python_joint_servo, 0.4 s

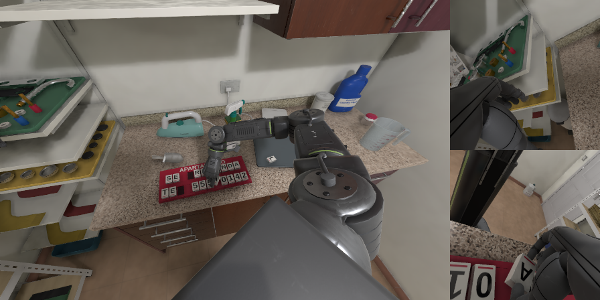R joints 59 63 -83 100 111 -71 -94, 389 -241 959, 0 0 -100, -51 86 0, 23, tips 13 15 91, 13 63 92, 5 38 53, -8 35 47, -18 35 43. L joints 132 43 -115 105 88 -68 62, 547 165 1295, 0 0 -100, -100 0 0, 81, tips 13 10 103, 18 -89 104, 3 -90 105, -11 -90 102, -24 -88 86. Torso joints 856. Base. Head -41 48. Camera 113 -53 1524, 50 -44 -75, -66 -75 0
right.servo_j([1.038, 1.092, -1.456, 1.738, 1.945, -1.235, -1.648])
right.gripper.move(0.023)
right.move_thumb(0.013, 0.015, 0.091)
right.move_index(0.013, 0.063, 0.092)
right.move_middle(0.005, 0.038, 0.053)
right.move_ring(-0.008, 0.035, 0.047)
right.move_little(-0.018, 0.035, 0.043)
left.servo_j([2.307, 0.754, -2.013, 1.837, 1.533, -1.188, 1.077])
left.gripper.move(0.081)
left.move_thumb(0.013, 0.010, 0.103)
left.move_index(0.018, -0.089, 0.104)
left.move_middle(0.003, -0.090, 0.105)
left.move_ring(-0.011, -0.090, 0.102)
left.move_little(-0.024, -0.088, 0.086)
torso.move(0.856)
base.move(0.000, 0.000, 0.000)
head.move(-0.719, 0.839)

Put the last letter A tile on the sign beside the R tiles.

right.servo_j([1.292, 0.671, -1.722, 1.283, 2.061, -1.446, -2.026])
right.gripper.move(0.007)
right.move_thumb(0.015, 0.030, 0.087)
right.move_index(0.017, 0.048, 0.086)
right.move_ring(-0.008, 0.036, 0.047)
left.servo_j([2.308, 0.756, -2.014, 1.840, 1.533, -1.188, 1.078])
head.move(-0.717, 0.839)
